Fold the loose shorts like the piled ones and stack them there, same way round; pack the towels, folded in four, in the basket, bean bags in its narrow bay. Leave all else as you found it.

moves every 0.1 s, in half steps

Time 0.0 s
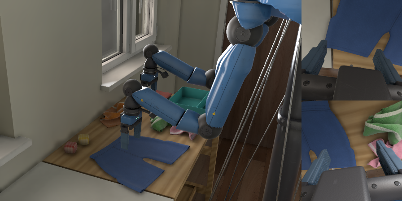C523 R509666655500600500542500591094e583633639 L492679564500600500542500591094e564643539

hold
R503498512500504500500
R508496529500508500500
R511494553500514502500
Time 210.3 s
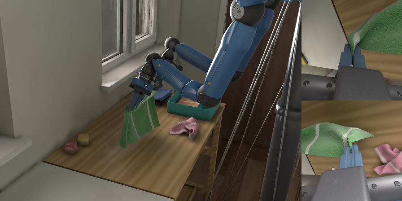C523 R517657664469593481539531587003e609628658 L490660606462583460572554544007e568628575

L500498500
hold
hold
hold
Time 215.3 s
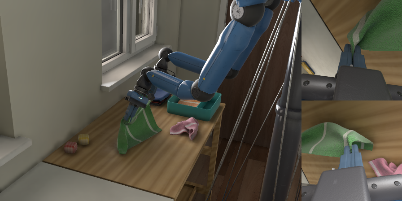C523 R510672672469593481539531587003e605627661 L484679615461583460580552529007e563624581

R496490499 L498488498500498500500
R491478495 L492476497
R487468494 L485466496502496502500
R483464494 L481460492502496502500
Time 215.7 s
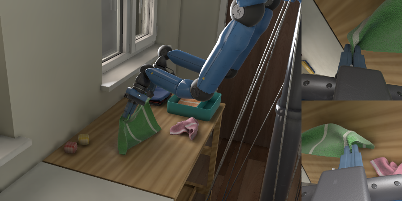C523 R509668671469593481539531587003e603626661 L483674615461583460579552531007e562624582

R479462493 L477458493502496502500
R477466493 L475462495502494504500
R475472493 L473468495502494504500
R473476495 L471472496502496502500
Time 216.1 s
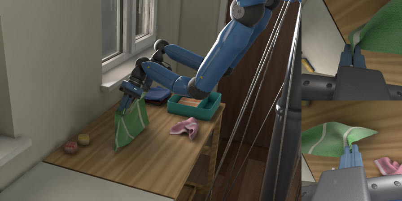C523 R504662670469593481539531587003e597624662 L478667614461583460577553535007e558623583

R469480496 L467474498502496500500
R465482496498500498500 L466476498504496499500
R461482497 L463480497504496501500
R461484497500498498500 L461482497502496502500
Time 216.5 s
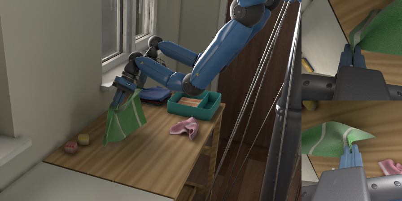C523 R496657669470593480540531586003e589619663 L469661613462584461576552539007e553620585

R464488499500498498500 L464482499504494501500
R466490500498500498500 L466486502
R470492502 L470490502504496499500
R474494501 L474492501504496499500
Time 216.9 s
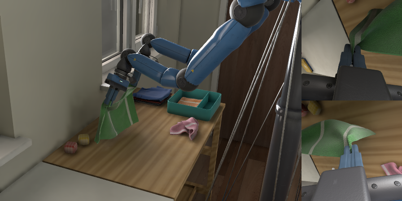C523 R488655669472594479540531586003e582614664 L462658613464585462574551543007e546616587

R478496503 L478494503502496502500
R478496503 L480494503500496502500
R480496503500500500500 L480496503500496500500
R484496502 L482496504502496500500
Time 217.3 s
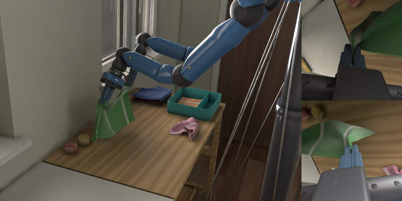C523 R483655670472594479540531586003e577611665 L457657614464585461573551545007e542612589

R488498503 L488498503502496502500
R492498503 L492498503
R496498502
hold
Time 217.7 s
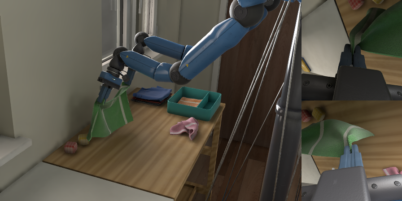C523 R481654670472594479540531586003e575609665 L455657614464585461572551547007e540610590

hold
hold
hold
hold
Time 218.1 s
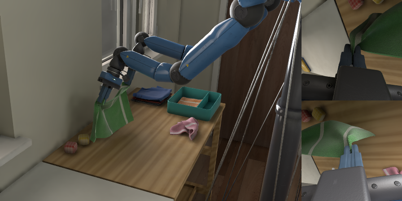C523 R481654670472594479540531586003e575609665 L455657614464585461572551547007e540611590

hold
hold
hold
hold
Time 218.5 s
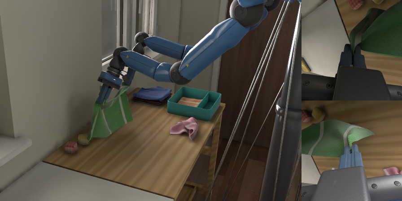C523 R481654670472594479540531586003e575609665 L455657614464585461572551547007e540611590

hold
hold
hold
hold
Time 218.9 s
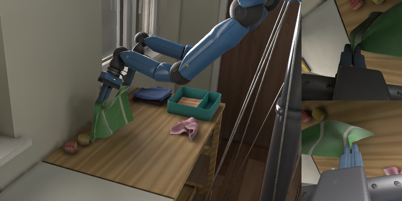C523 R481654670472594479540531586003e575609665 L455657614464585461572551547007e540611590

hold
hold
hold
hold
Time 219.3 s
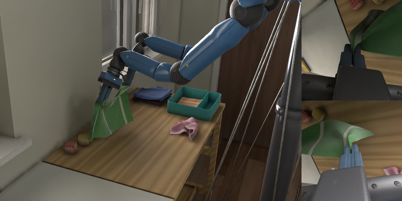C523 R481654670472594479540531586003e575609665 L455657614464585461572551547007e540611590

hold
hold
hold
hold
